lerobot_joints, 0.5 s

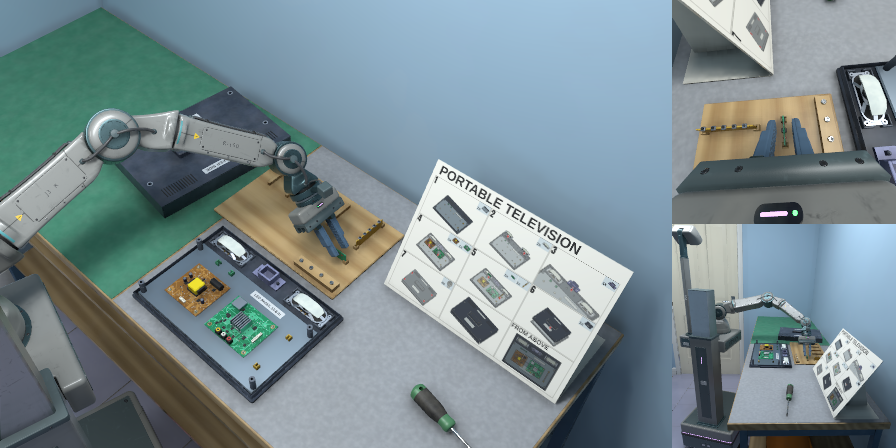R joints 69 71 -47 63 7 46 75, -85 -701 45, -62 -17 -77, -26 97 0, 22. Torso joints 541. Base. Camera -960 -157 1286, 56 -35 -75, -53 -85 -1
{"j1.pos": 69.2, "j2.pos": 70.8, "j3.pos": -47.2, "j4.pos": 62.5, "j5.pos": 6.6, "j6.pos": 45.9, "j7.pos": 75.4, "grip.pos": 20, "t1.pos": 541.3, "forward.pos": 0.0, "left.pos": 0.0, "turn_left.pos": 0.0}

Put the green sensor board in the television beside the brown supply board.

{"j1.pos": 69.2, "j2.pos": 71.1, "j3.pos": -47.1, "j4.pos": 62.4, "j5.pos": 6.7, "j6.pos": 45.7, "j7.pos": 75.5, "grip.pos": 0, "t1.pos": 541.3, "forward.pos": 0.0, "left.pos": 0.0, "turn_left.pos": 0.0}
